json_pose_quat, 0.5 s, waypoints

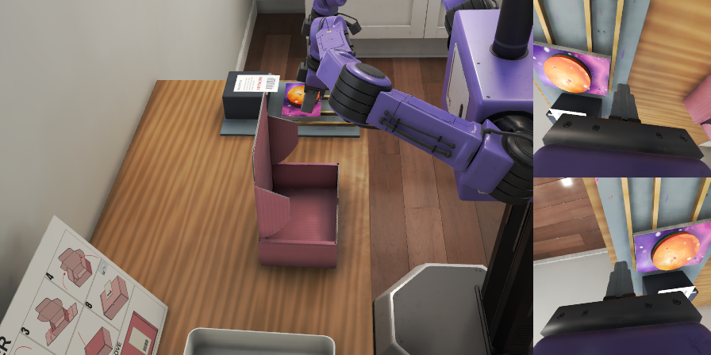R 444 -386 85, 25 0 -97, 1 100 0, 0. L 445 -176 85, 26 0 -97, 1 100 0, 0. Base. Camera 365 1026 980, 12 -72 -68, -99 -10 -7
{"right": {"position": [0.444, -0.386, 0.085], "rotation": [0.127, 0.003, 0.992, 0.001], "gripper": 0.000}, "left": {"position": [0.445, -0.176, 0.085], "rotation": [0.131, 0.004, 0.991, -0.001], "gripper": 0.000}, "base": [0.000, 0.000, 0.000]}

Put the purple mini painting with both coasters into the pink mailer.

{"right": {"position": [0.456, -0.381, 0.051], "rotation": [0.131, 0.003, 0.991, 0.000]}, "left": {"position": [0.457, -0.182, 0.050], "rotation": [0.131, 0.005, 0.991, -0.002]}}
